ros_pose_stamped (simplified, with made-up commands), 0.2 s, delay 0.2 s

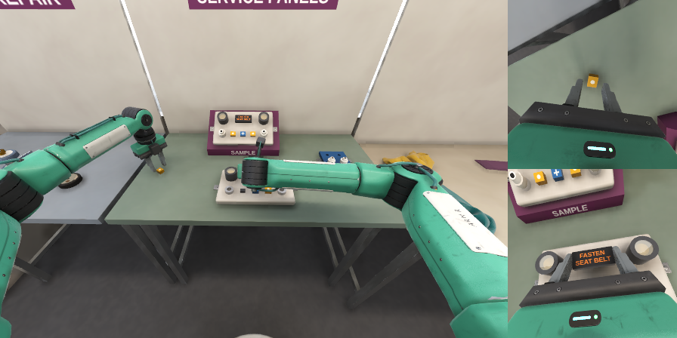R 662 -4 66, 77 -1 -64, -1 -100 1, 77. L 727 400 36, -1 0 -100, 83 -55 0, 38. Base. Head 0 40. Camera 141 1 514, 76 0 -65, 0 -100 0
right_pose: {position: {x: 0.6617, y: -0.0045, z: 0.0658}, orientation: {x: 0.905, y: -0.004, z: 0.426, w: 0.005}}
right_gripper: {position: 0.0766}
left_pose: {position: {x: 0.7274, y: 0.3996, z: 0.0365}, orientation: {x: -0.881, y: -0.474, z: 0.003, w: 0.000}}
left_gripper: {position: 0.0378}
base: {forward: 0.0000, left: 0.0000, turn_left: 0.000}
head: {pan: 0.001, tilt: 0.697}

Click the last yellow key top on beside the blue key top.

right_pose: {position: {x: 0.6694, y: -0.0055, z: 0.0563}, orientation: {x: 0.905, y: -0.004, z: 0.426, w: 0.005}}
right_gripper: {position: 0.0668}
left_pose: {position: {x: 0.7280, y: 0.4001, z: 0.0204}, orientation: {x: -0.881, y: -0.474, z: 0.003, w: 0.000}}
base: {forward: 0.0000, left: -0.0001, turn_left: 0.000}
head: {pan: -0.001, tilt: 0.697}
